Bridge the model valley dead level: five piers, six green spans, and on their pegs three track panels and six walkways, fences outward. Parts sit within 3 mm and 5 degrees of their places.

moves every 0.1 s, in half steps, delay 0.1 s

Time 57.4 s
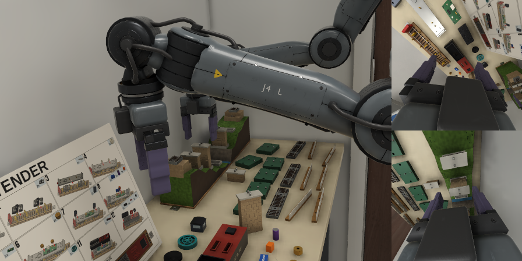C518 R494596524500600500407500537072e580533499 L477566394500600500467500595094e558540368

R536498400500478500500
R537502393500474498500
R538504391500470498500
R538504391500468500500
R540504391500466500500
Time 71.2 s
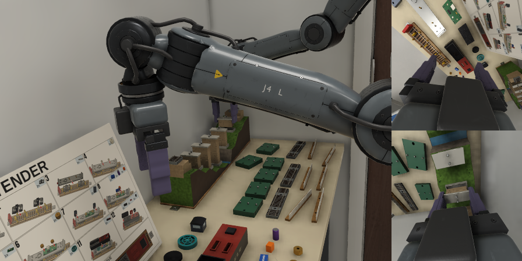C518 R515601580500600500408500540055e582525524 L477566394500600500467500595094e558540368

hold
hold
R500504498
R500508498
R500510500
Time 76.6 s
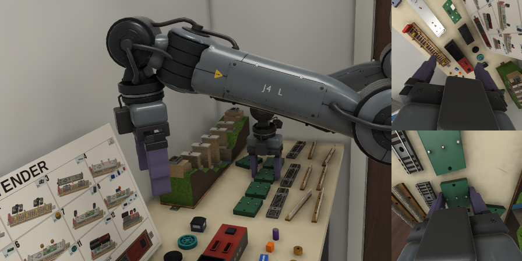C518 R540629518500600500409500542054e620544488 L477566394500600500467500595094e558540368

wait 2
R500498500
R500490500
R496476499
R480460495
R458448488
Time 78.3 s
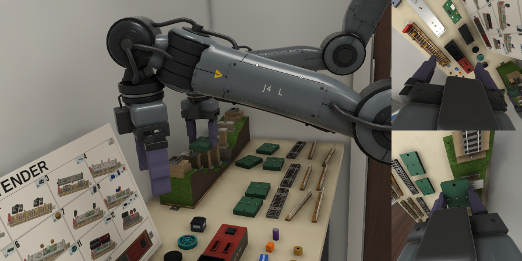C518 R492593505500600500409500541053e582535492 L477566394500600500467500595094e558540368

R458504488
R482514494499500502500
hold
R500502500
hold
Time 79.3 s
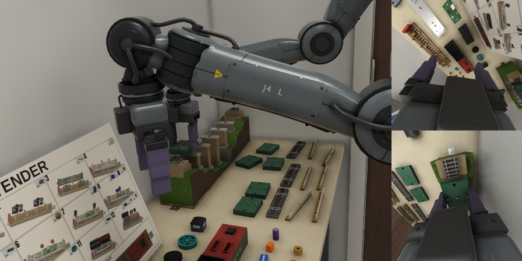C518 R481595502500600500408500540053e571529492 L477566394500600500467500595094e558540368

R500516500
R500514500
R500512500
R500512500
R500512498
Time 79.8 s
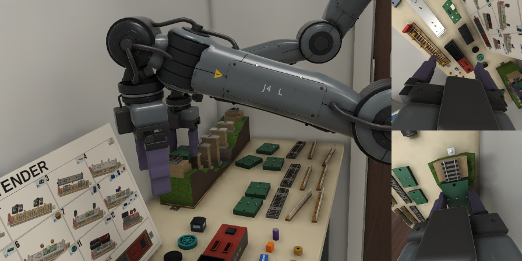C518 R482599502500600500408500539053e570528492 L477566394500600500467500595094e558540368

R500510498
R500510500
R500508500
hold
R502504500500500500500
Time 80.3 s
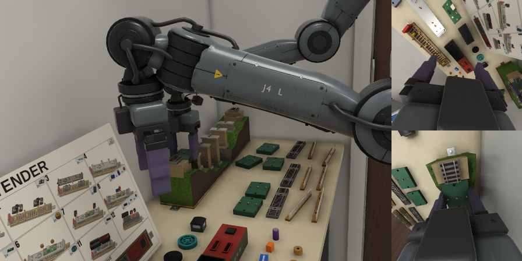C518 R481601502500600500408500540053e569528492 L477566394500600500467500595094e558540368

hold
hold
R500500500
hold
hold
hold
R500500500500500500513
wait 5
R500496500
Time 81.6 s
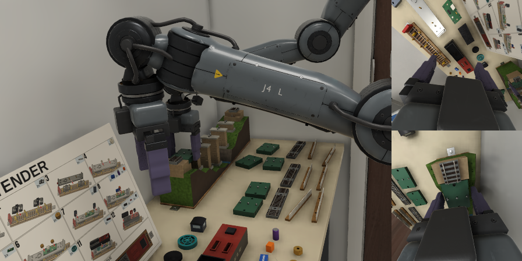C518 R481601502500600500408500540066e569528492 L477566394500600500467500595094e558540368

R502488500
R502474500500500500503
R504456499
R512452491
R537470474
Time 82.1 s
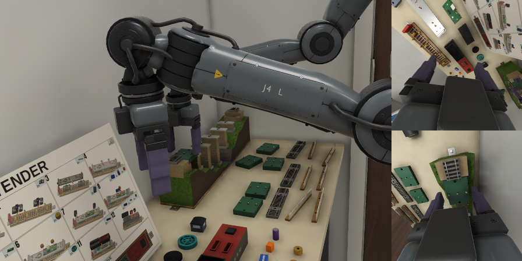C518 R482595502500600500408500540069e571529492 L477566394500600500467500595094e558540368

R563498457500502498500
R581524446
R586544441500502500500
R586558443500504500500
R583568446
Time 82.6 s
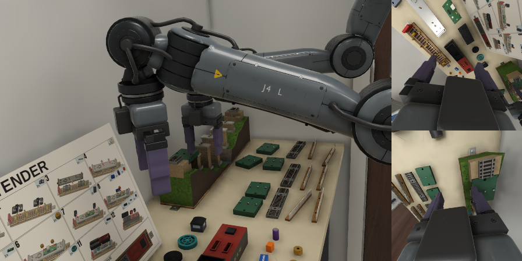C518 R496594492500600500409500541069e589539487 L477566394500600500467500595094e558540368

R577572447500502500500
R569570453500502500500
R555564463
R537554476
R519540487
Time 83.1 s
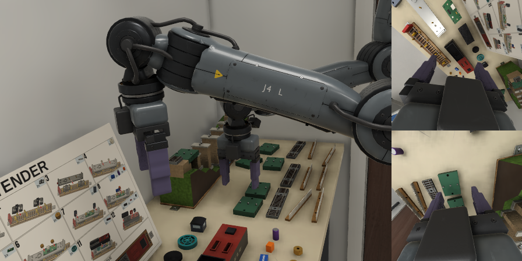C518 R517613477500600501410500543069e607544485 L477566394500600500467500595094e558540368

R507524494
hold
hold
R500504500
R500510500
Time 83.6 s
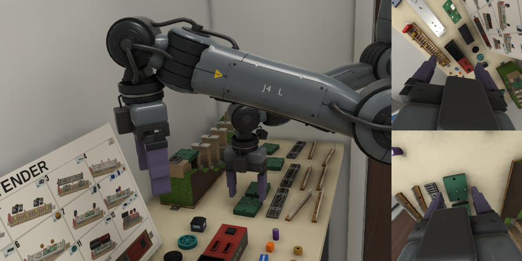C518 R521621475500600500410500543069e609544485 L477566394500600500467500595094e558540368

R500516500500502500500
R500522500
R500526500
R500524500
R498518500
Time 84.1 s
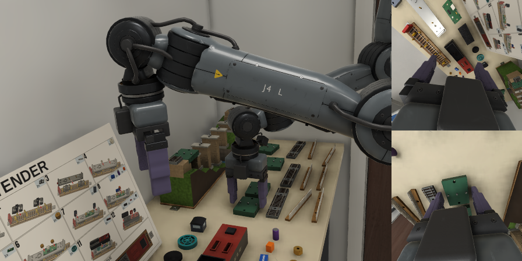C518 R521626475500600500410500544069e607544485 L477566394500600500467500595094e558540368

R500510500500500500475
R500504500
hold
hold
hold
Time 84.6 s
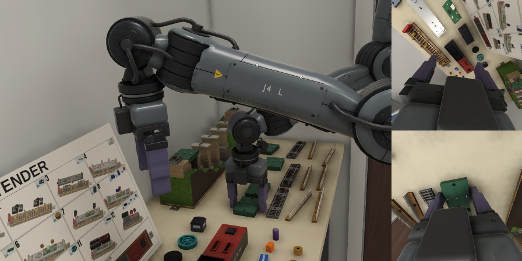C518 R521629475500600500410500544069e606543485 L477566394500600500467500595094e558540368

hold
hold
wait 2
R500490500
R499478502
R489464513
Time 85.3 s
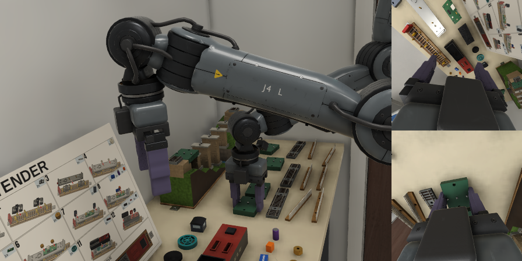C518 R521628475500600500410500544053e606543485 L477566394500600500467500595094e558540368

R480450528
R466438544500498500500
R457432559
R453428566
R452428568500498500500
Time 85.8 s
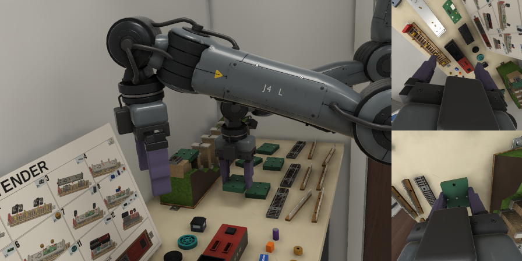C518 R514613484500600500410500543053e604543486 L477566394500600500467500595094e558540368

R451432566
R452436562500498500500
R459452556
R464468551
R461478558500498500500
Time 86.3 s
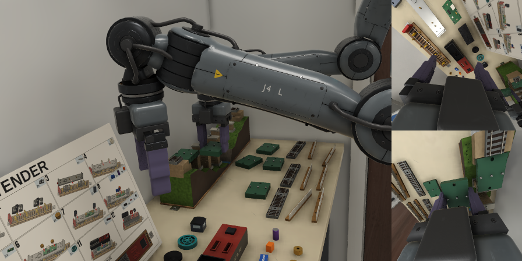C518 R502596502500600500409500541053e591539489 L477566394500600500467500595094e558540368

R453484566
R454494563502498500500
R462502551
R477512533
R491516513
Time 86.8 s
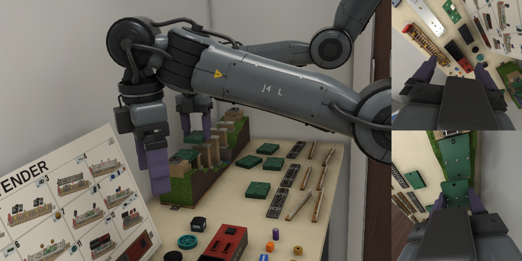C518 R490593518501600500408500540053e578532497 L477566394500600500467500595094e558540368

R499512502
hold
hold
hold
hold
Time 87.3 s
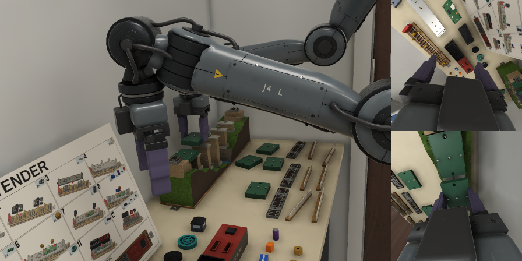C518 R489595520500600501408500540053e576531498 L477566394500600500467500595094e558540368

hold
R501504498
R501510498
R500514498
R498512500
R498510500
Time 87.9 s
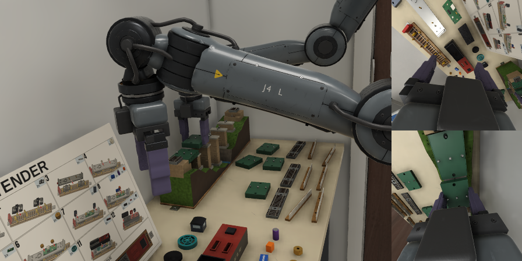C518 R489597519500600500408500540053e576531499 L477566394500600500467500595094e558540368

R500512498
R500512498
R498510500
R500510500
R500508500
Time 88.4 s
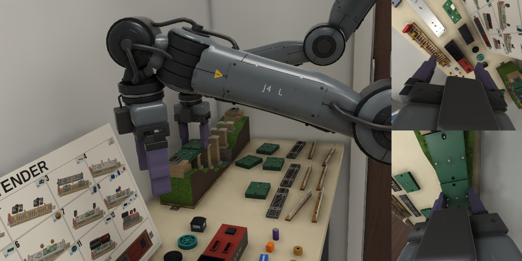C518 R489600519500600500408500540053e576531499 L477566394500600500467500595094e558540368

R500504500
hold
hold
R500500500
hold
hold
hold
R500500500500500500513
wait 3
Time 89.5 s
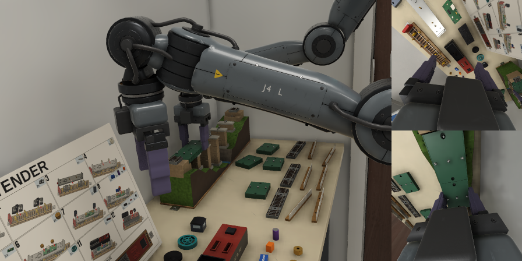C518 R489601519500600500408500540053e575531499 L477566394500600500467500595094e558540368

hold
hold
R500496500
R502488500
R502476500500500500503
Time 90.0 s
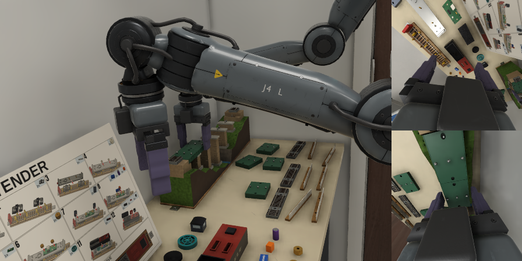C518 R489600519500600500408500540066e575531499 L477566394500600500467500595094e558540368

R504456499
R514450492
R540470477500498500500
R565498463
R583524454498498499500
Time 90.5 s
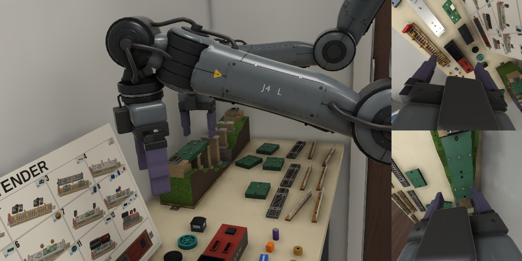C518 R495591516499600501408499539069e581534496 L477566394500600500467500595094e558540368

R591544452500496498500
R591560452
R587570453500496500500
R582572456
R572570461
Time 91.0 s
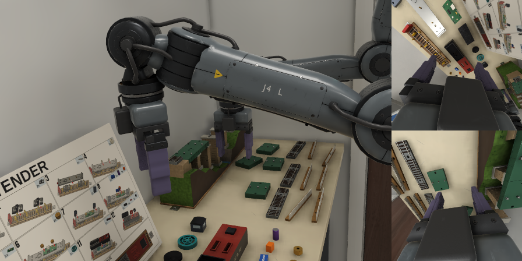C518 R519606503500600501407500536069e605543489 L477566394500600500467500595094e558540368

R556564469500498498500
R538554480
R520538491
R507522496
R502510500
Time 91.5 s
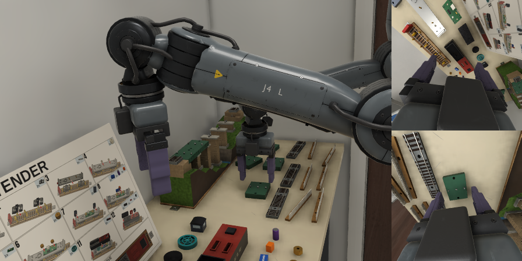C518 R531620496500600500406500535069e618544489 L477566394500600500467500595094e558540368

hold
hold
R500504500
R500508498
R498516500
R500524500
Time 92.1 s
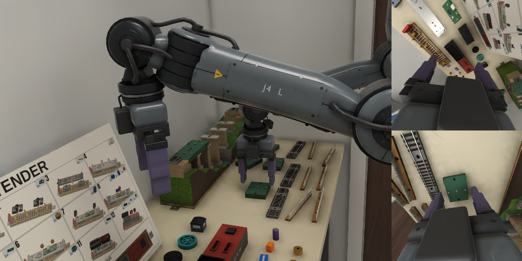C518 R531622496501600500406500535069e617544489 L477566394500600500467500595094e558540368

R500526500
R500524500
R500518500
R500512500499500502475
hold
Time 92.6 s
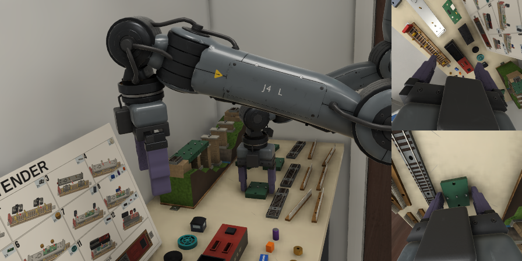C518 R531628496501600500406500535069e616544491 L477566394500600500467500595094e558540368

R500502498500500500500
R500500498
hold
hold
R500498500
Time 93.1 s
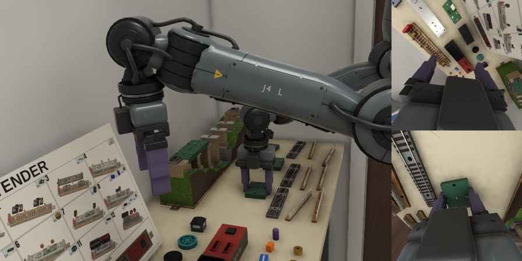C518 R530629496500600500406500535053e616544491 L477566394500600500467500595094e558540368

R500488502
R497474505
R486456516
R471438532
R455426551
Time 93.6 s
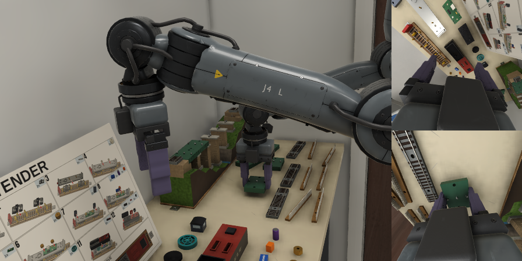C518 R529623498500600500406500535053e616544490 L477566394500600500467500595094e558540368

R446420563500502500500
R441418569
R441420569500504500500
R448432561
R452448556
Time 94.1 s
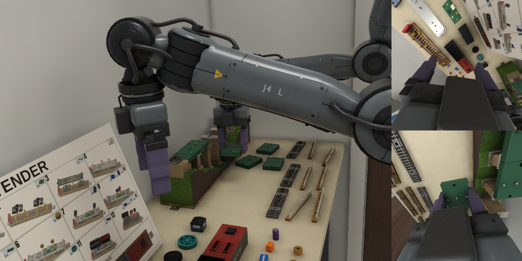C518 R515601515499600500407500537053e601542490 L477566394500600500467500595094e558540368

R453466558502502500500
R448480563
R446490563500502500500
R450496561500502500500
R467508540
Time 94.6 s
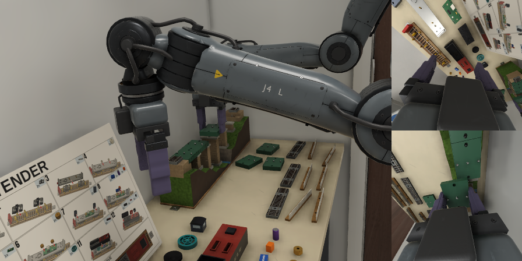C518 R501593531500600500408500538053e585536500 L477566394500600500467500595094e558540368

R488518518
R499516502
hold
hold
hold
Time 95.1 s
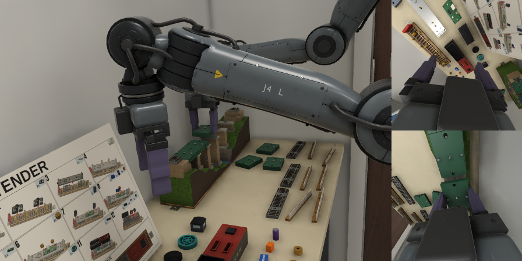C518 R496595537500600500408500539053e580532505 L477566394500600500467500595094e558540368

R501500498
R499502496
R499506496
R500508498
R500510500
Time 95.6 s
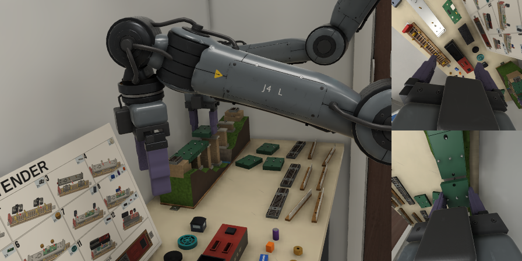C518 R496596536500600500408500539053e580532505 L477566394500600500467500595094e558540368

R500512500
R500512500
R500512500
R498512500
R498510499
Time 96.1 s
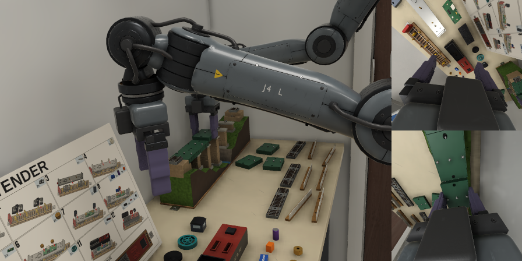C518 R496599536500600500408500539053e580532505 L477566394500600500467500595094e558540368

R500508498
R500508500
R500506500
hold
hold
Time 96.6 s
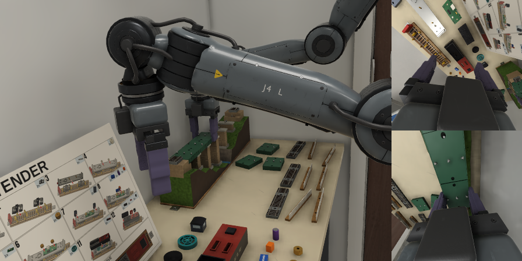C518 R496601536500600500408500539053e579531506 L477566394500600500467500595094e558540368

R501502498500500500513
hold
hold
hold
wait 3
R500490500
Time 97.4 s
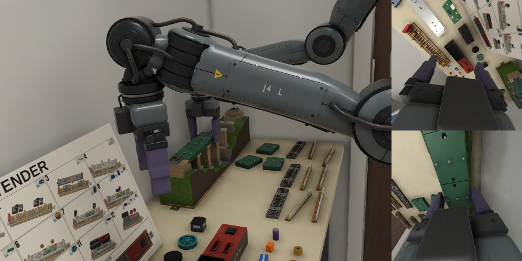C518 R496602536500600500408500539066e579532506 L477566394500600500467500595094e558540368

R500476500500500500496
R500458500
R502448501
R519456503
R540474502
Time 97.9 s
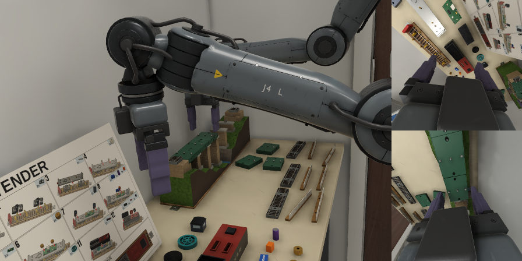C518 R497592536500600500408499539062e580532504 L477566394500600500467500595094e558540368

R569500503
R588522506
R599540508500498500500
R601550507500496500500
R597558506
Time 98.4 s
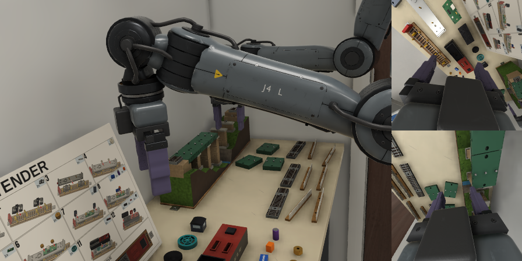C518 R519596538499600500408499538062e595540497 L477566394500600500467500595094e558540368

R595564507500498498500
R591566508
R586564507500498500500e568508483
R569558505e556504486
R550550502
